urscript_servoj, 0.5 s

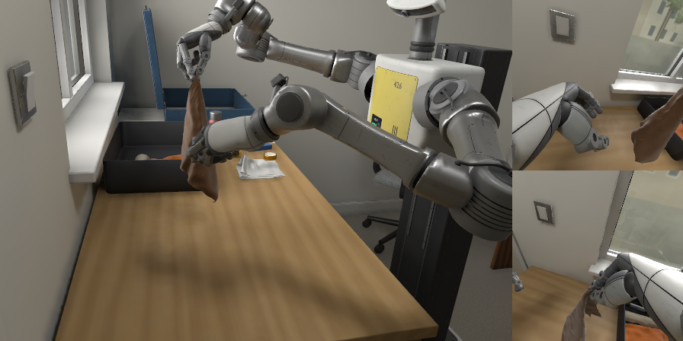R joints 91 44 -56 106 67 -83 93, 685 11 385, 3 38 -92, 100 -8 0, 0, tips 18 47 134, 28 55 136, 7 51 134, -11 47 60. L joints 41 70 -26 117 75 -53 72, 666 248 265, 6 -71 -70, -100 -8 0, 44, tips 14 -21 135, 26 -81 136, 7 -81 136, -11 -44 71. Torso joints 643. Base. Camera 791 1065 551, -24 -90 -36, -97 23 5
servoj([1.5855, 0.7706, -0.9847, 1.8446, 1.1645, -1.4423, 1.6147]) # right
rq_move(255) # right
set_thumb([0.018, 0.047, 0.134]) # right
set_index([0.028, 0.055, 0.136]) # right
set_middle([0.007, 0.051, 0.134]) # right
set_ring([-0.011, 0.047, 0.060]) # right
servoj([0.7207, 1.2187, -0.4489, 2.0484, 1.3073, -0.9175, 1.2500]) # left
rq_move(148) # left
set_thumb([0.014, -0.021, 0.135]) # left
set_index([0.026, -0.081, 0.136]) # left
set_middle([0.007, -0.081, 0.136]) # left
set_ring([-0.011, -0.044, 0.071]) # left
set_torso([0.643])
set_base([0.000, 0.000, 0.0000])

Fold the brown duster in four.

servoj([1.6761, 0.7382, -1.0211, 1.7647, 1.2272, -1.5292, 1.4765]) # right
rq_move(254) # right
set_thumb([0.021, 0.074, 0.121]) # right
set_index([0.021, 0.038, 0.129]) # right
set_middle([0.005, 0.040, 0.127]) # right
set_ring([-0.011, 0.046, 0.060]) # right
servoj([0.5548, 1.1580, -0.3993, 2.0595, 1.2584, -0.7451, 1.2890]) # left
set_thumb([0.014, -0.022, 0.135]) # left
set_middle([0.007, -0.080, 0.136]) # left
set_ring([-0.011, -0.043, 0.071]) # left
